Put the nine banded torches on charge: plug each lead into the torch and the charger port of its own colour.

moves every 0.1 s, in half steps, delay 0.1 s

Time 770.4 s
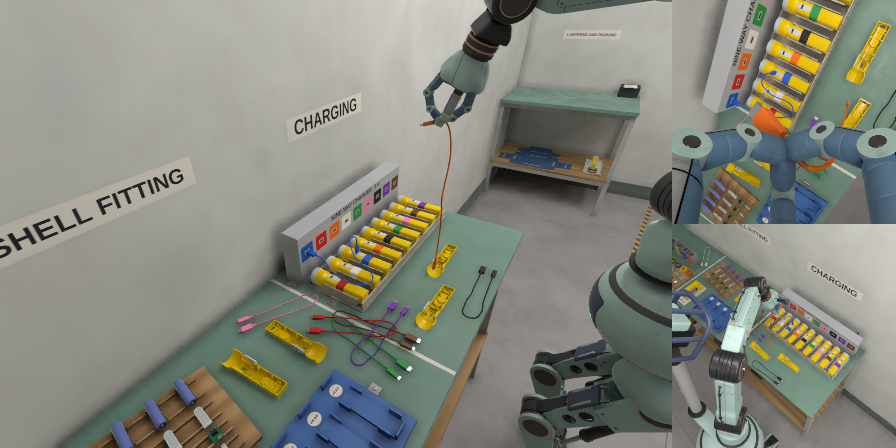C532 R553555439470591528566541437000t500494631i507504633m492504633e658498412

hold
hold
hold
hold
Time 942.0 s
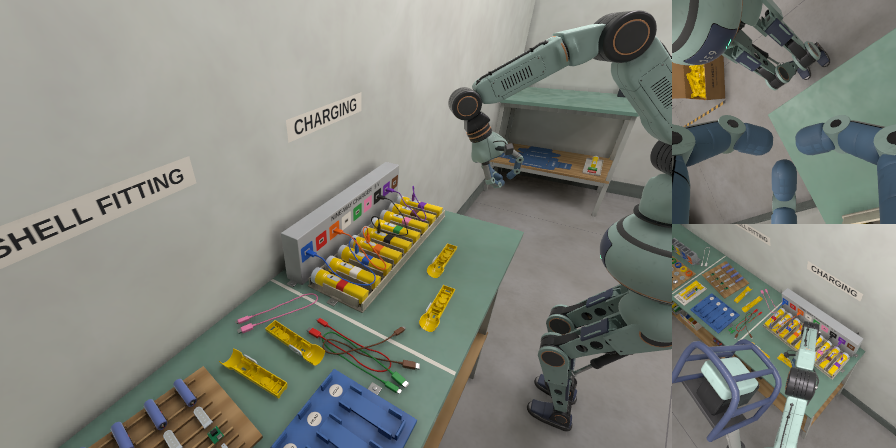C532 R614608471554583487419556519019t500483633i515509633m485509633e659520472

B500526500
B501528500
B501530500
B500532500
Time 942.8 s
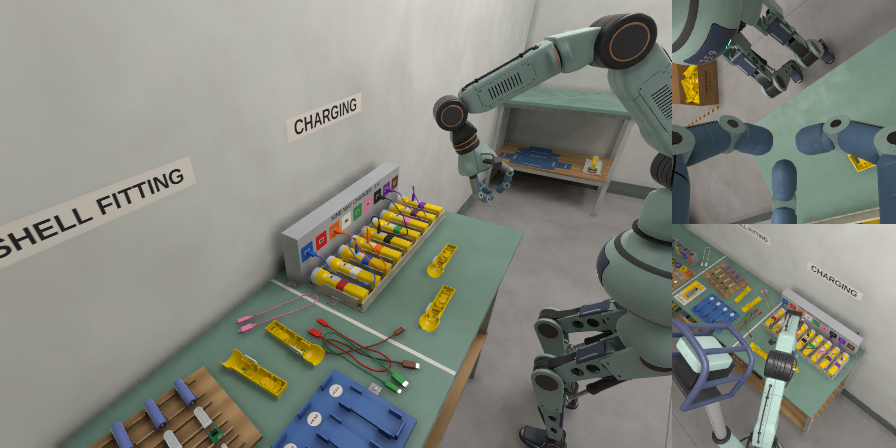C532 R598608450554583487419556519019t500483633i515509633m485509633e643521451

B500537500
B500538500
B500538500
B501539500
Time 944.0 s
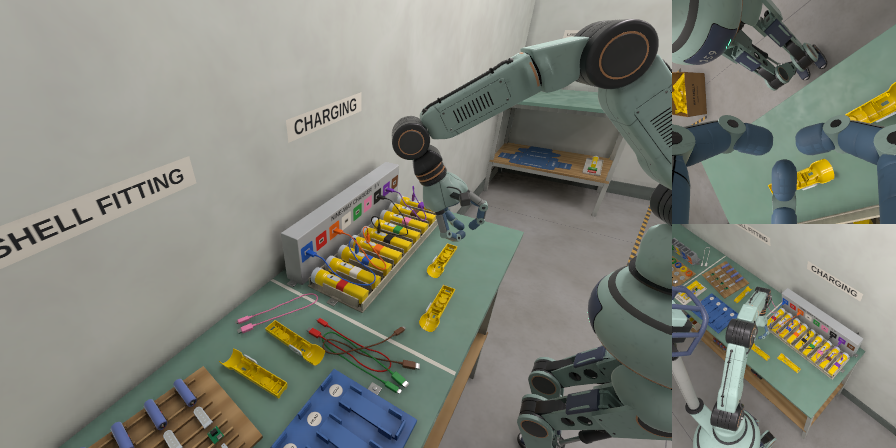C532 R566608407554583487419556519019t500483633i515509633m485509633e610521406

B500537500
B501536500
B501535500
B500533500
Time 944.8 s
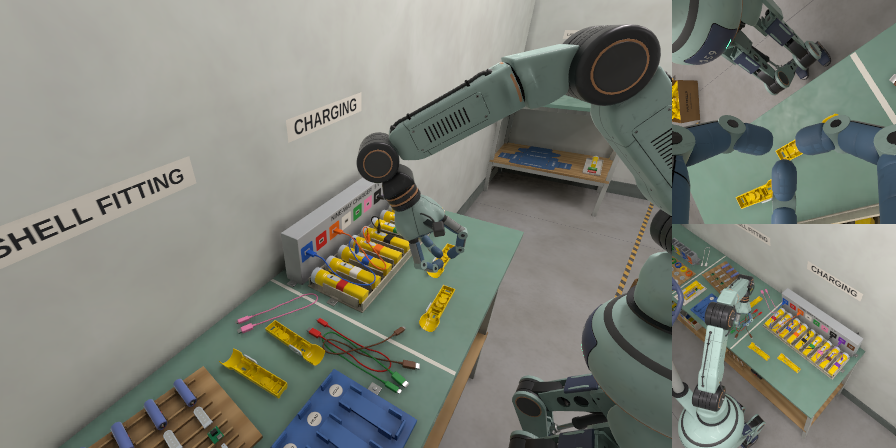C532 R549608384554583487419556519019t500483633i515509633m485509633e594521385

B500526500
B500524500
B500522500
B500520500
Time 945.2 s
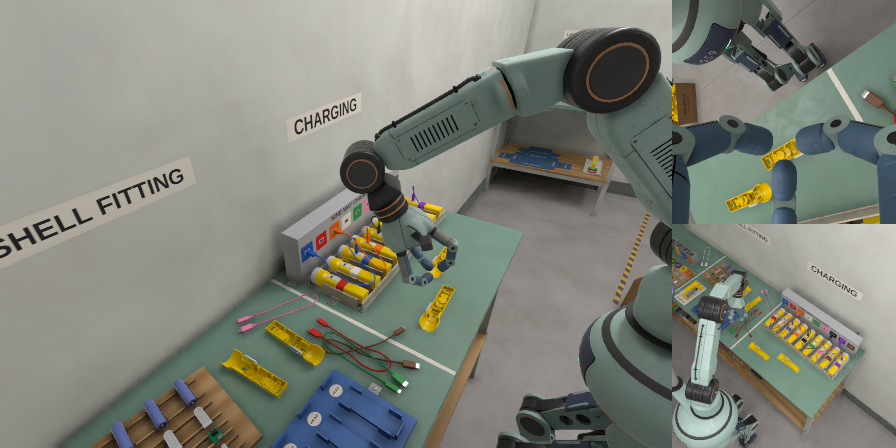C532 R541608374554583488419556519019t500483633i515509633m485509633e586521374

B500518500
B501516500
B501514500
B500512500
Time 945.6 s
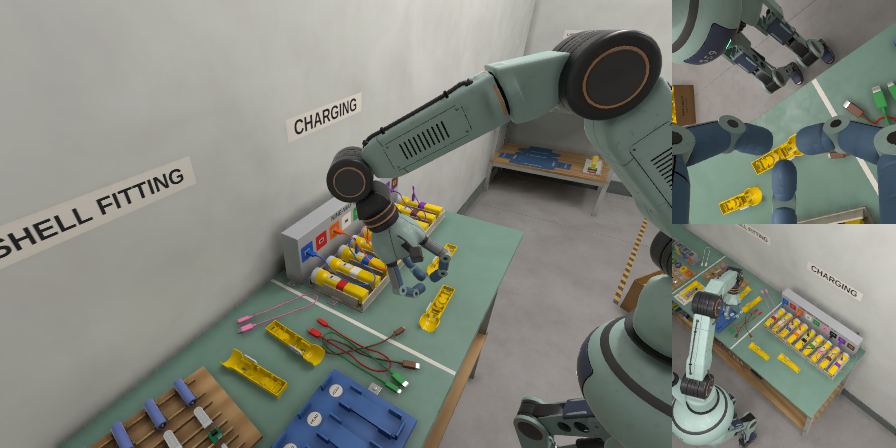C532 R537608369554583488419556519019t500483633i515509633m485509633e582521369

B500509500
B500507500
B500505500
hold
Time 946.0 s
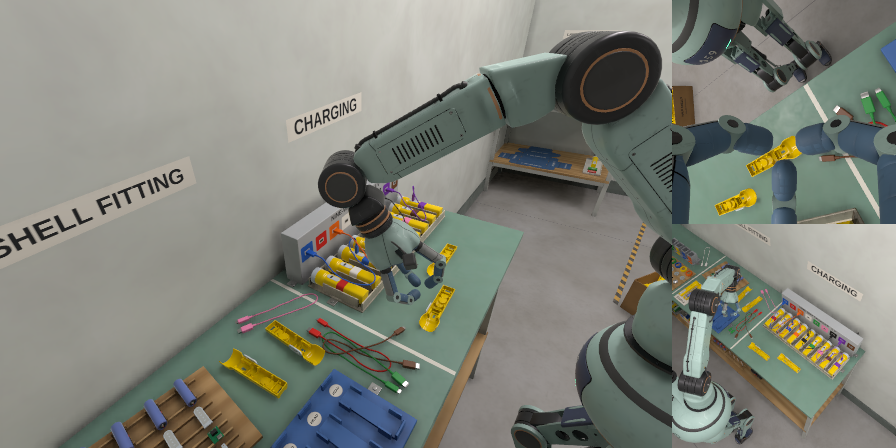C532 R534608365554583488419556519019t500483633i515509633m485509633e579521366

hold
hold
R496524504
R488550503
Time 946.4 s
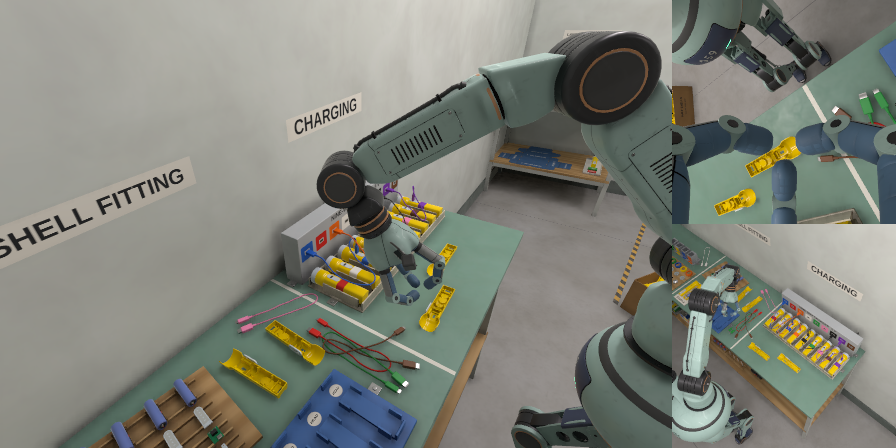C532 R534608365554583487419556519019t500483633i515509633m485509633e579521365

R483572506
R481588508
R479600510
R477604510
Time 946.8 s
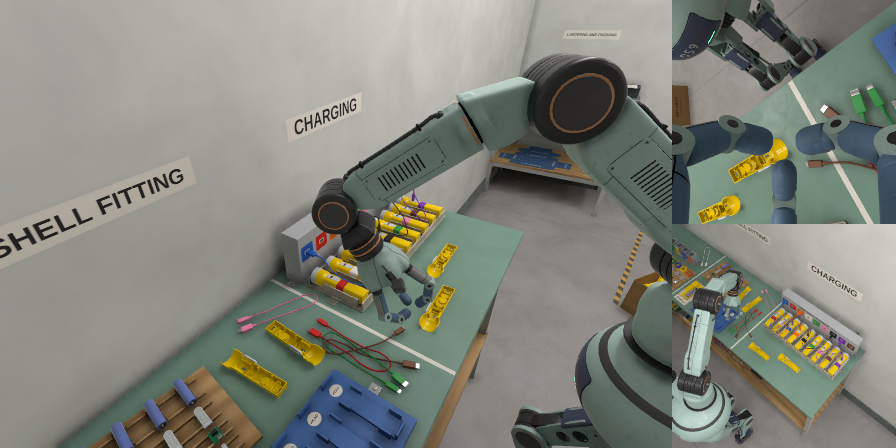C532 R531623366555583487420556519019t500483633i515509633m485509633e572528366

R477600508
R479592508
R483576508500502502500
R487560507
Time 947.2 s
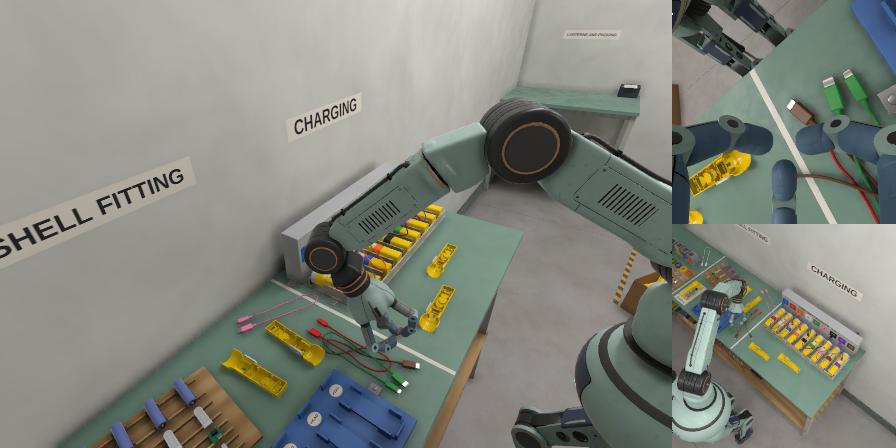C532 R526647368555583487420556519019t500483633i515509633m485509633e560546369

R492542503
R494528501
R496514502
hold
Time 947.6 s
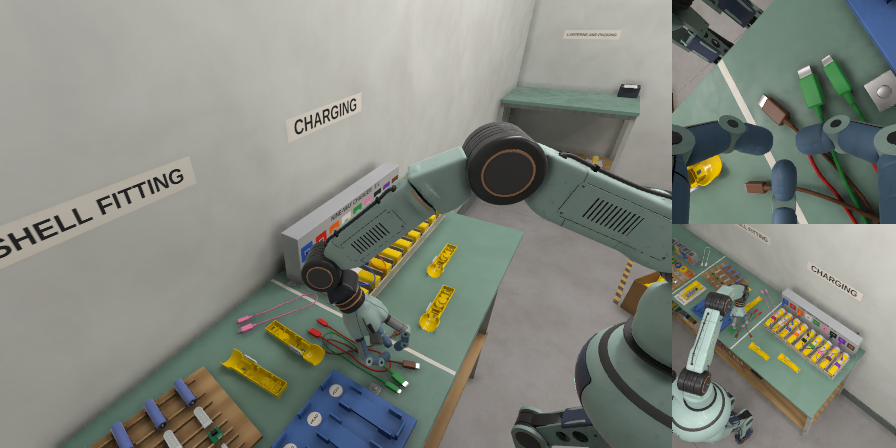C532 R524656369554583487420556520019t500483633i515509633m485509633e558550369

hold
hold
Rm504497501
hold
Rm504497501
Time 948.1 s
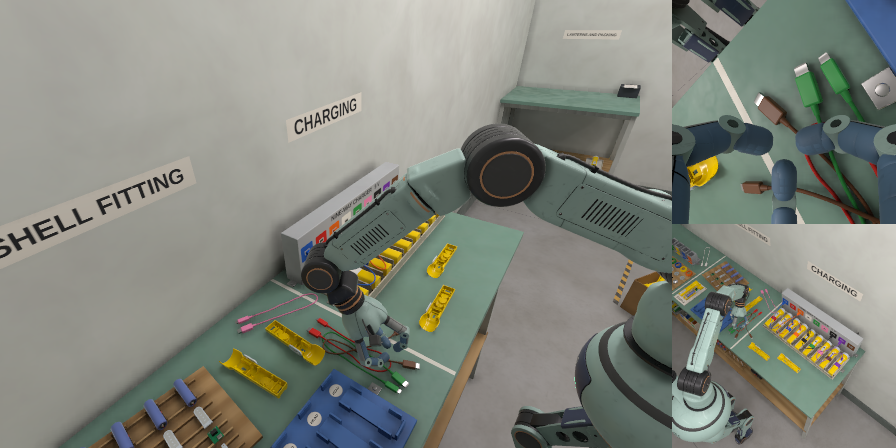C532 R524656369554583487419556520019t500483633i515509633m485509633e558551369

Rm504498501
Rm504498501
Rm504498501
Rm502499502
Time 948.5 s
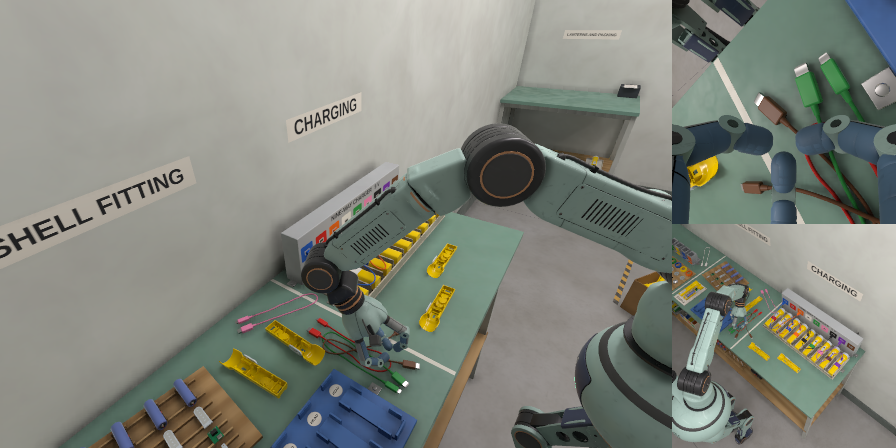C532 R524656369554583487419556520014t500483633i515509633m491505635e558551369

hold
Rm499501503
Rm498501503
Rm498501503
Rm498501503
R502500500m498501503
R505502507501500508500m498501503
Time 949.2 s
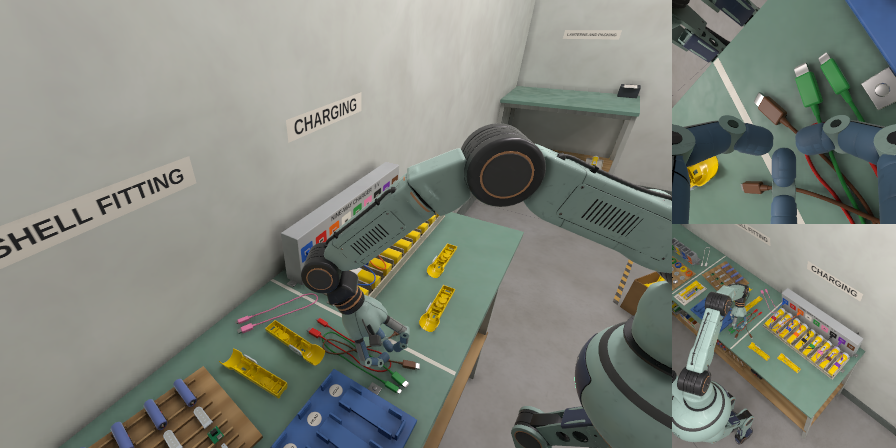C532 R524656369554583487419556520015t500483633i515509633m489506641e558551369

R509506513504500518500m497502503
R514508519507500531500m497502503
R518508524510500539500m497502503
R520510526510502541500m497502503
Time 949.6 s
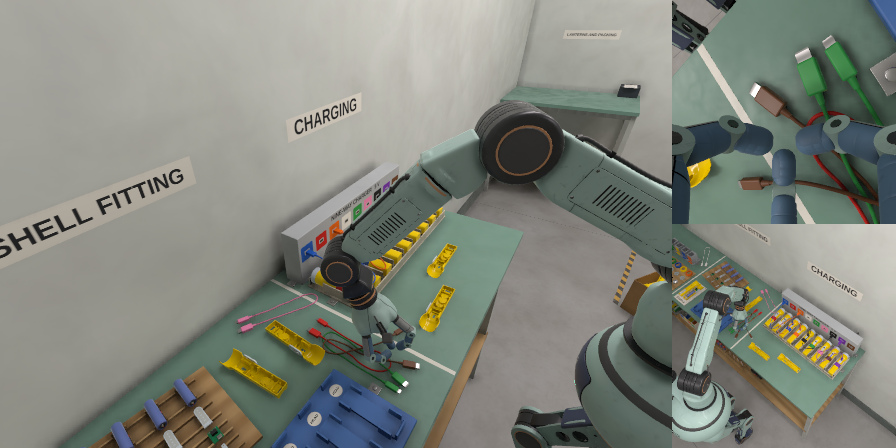C532 R526658372539592490411540522018t500483633i515509633m486508645e562542370

R518512524510502539500
R511520515506500525500
R503526510
R491522513
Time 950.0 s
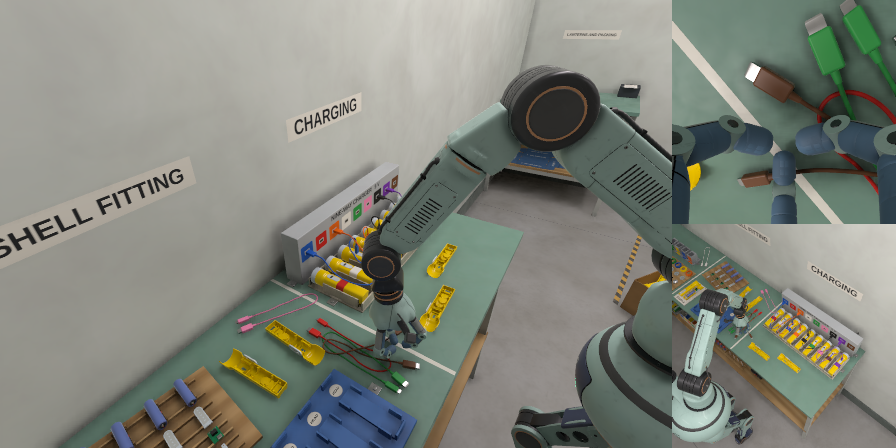C532 R528663377517598495405517524020t500483633i515509633m483510647e570532372

R482512518
R480506524m498503501
R477504526m495506503
R477502526m492509504
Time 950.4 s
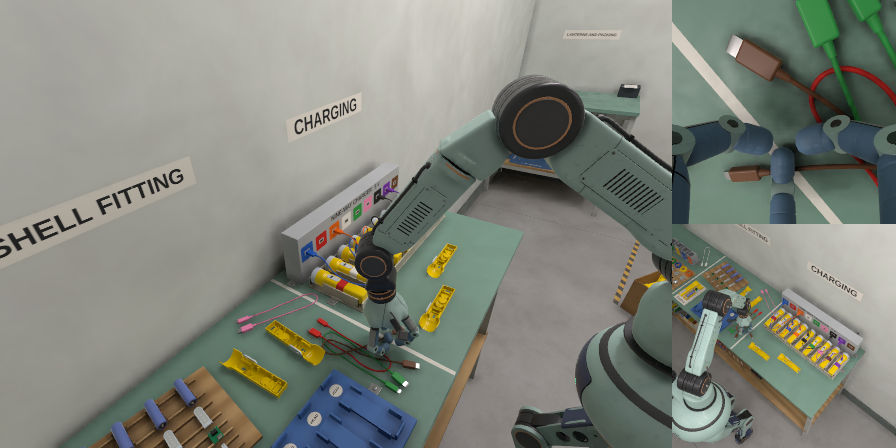C532 R525664381517598495405518524017t500483633i515509633m487506645e568535374

R477500526m492510504
R484494519m492510504
R491486507m492509504
R501480492m493504503
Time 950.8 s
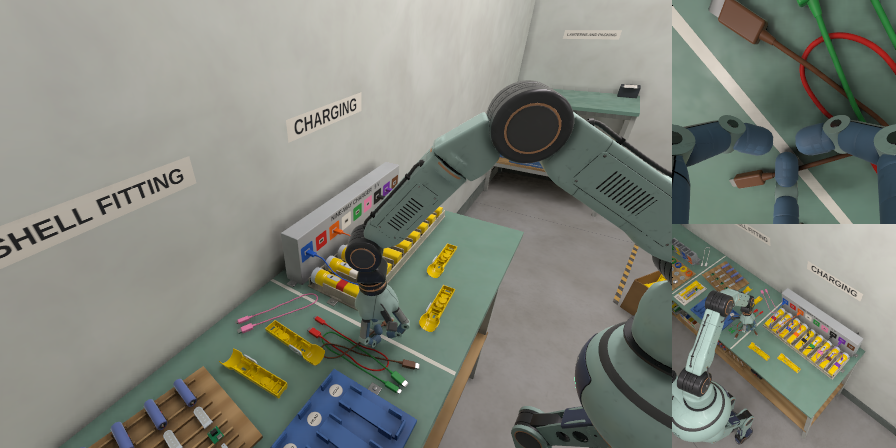C532 R521663386517598495405518524023t500483633i515509633m482514648e567537376

R506482478m500497500
R509490471m504494498
R509496469m505494498
R509500467m504496498
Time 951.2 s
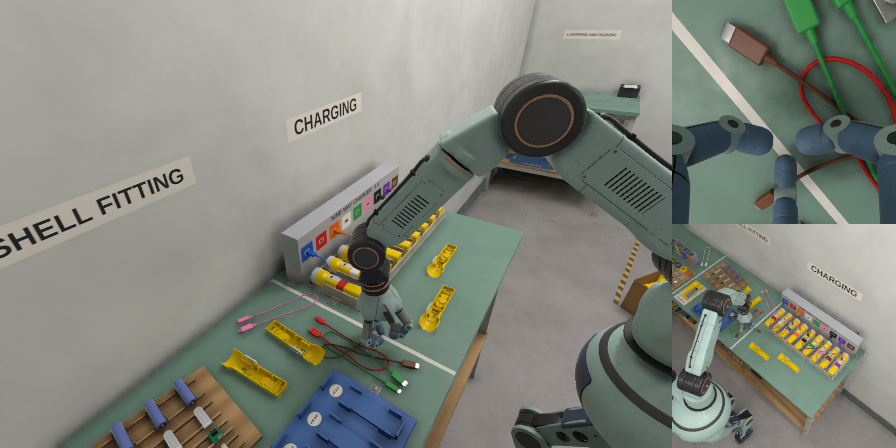C532 R522660381517598495405518524023t500483633i515509633m480513648e569534374

R509500467
R509500467
R509500469
R509500467500500500500
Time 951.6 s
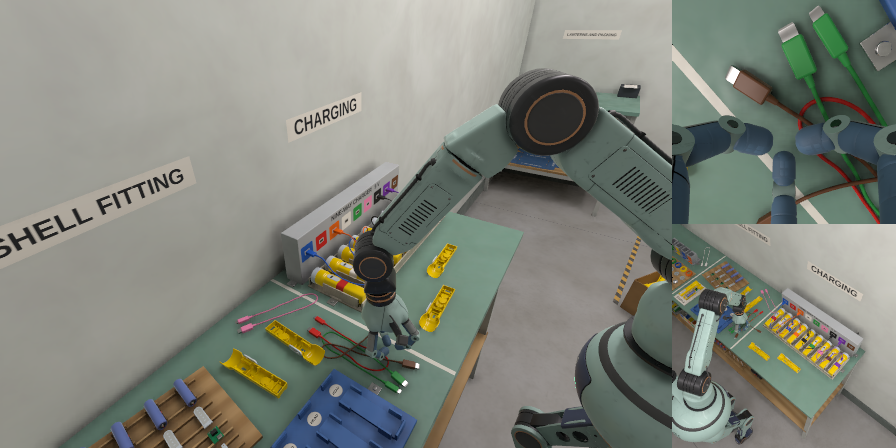C532 R524660374517598495405518524020t500483633i515509633m483510647e570532370

R509500467
R509500467
R509500469
R507506471
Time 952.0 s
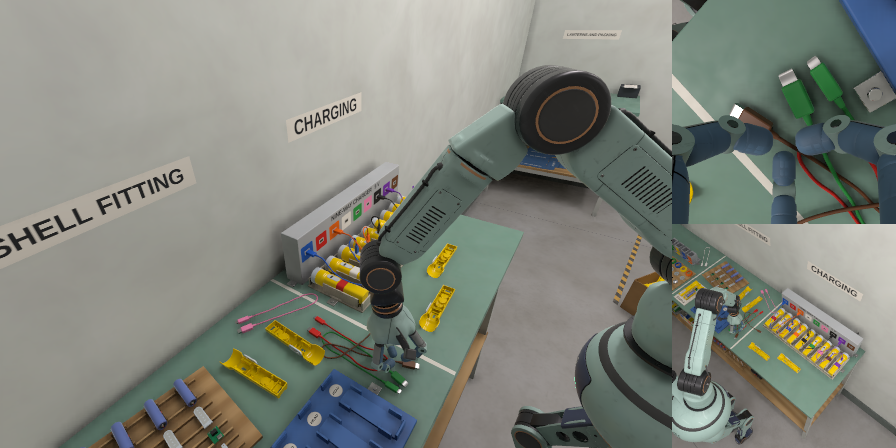C532 R527660366517598496405517524020t500483633i515509633m483510647e570530367

R506514476
R505520492
R503522506
R504514520
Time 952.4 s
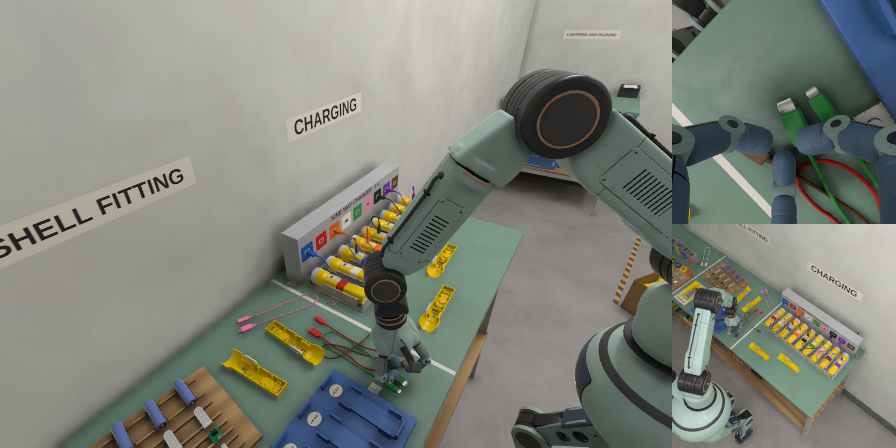C532 R528663363517598496405517524019t500483633i515509633m484509646e569532365

R507506529
R509504535m495502503
R507502537m492503504
R507500535m489504504
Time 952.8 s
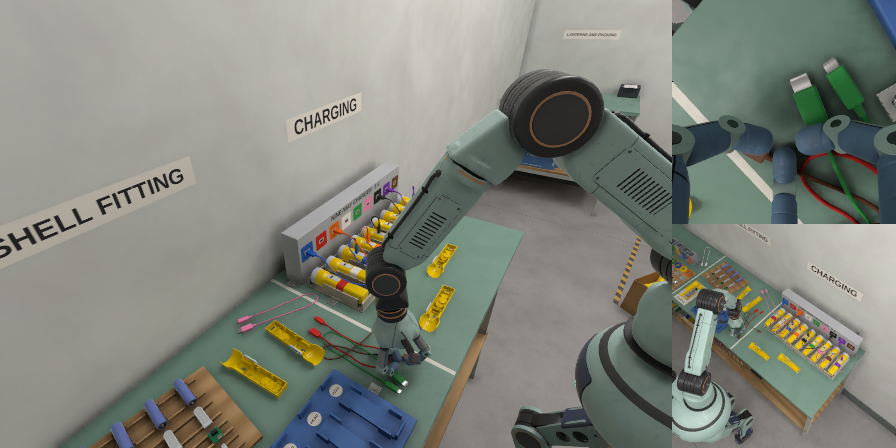C532 R529664369517598495405517524017t500483633i515509633m488507645e569532368

R507498531
R504490516m490505504
R500484502m491506503
R498488496m499502501
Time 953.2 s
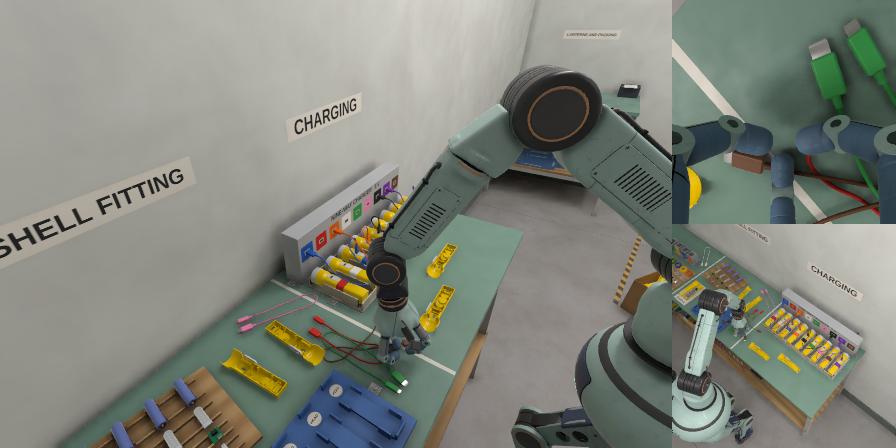C532 R530662374517598495405517524024t500483633i515509633m478511648e570531371

Rm505499499
Rm507497498
hold
R500500502500498498500m492505497
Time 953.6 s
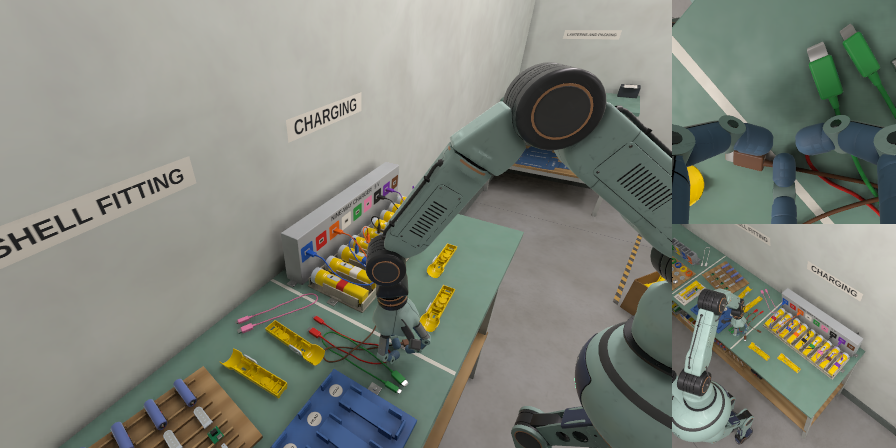C532 R530661373517598495405518524021t500483633i515509633m482511648e571530370

R500498504497490490500m490505485
R497498508496482478500m491505486
R495500512495476467500m497502490
R495500512495472463500m505497497
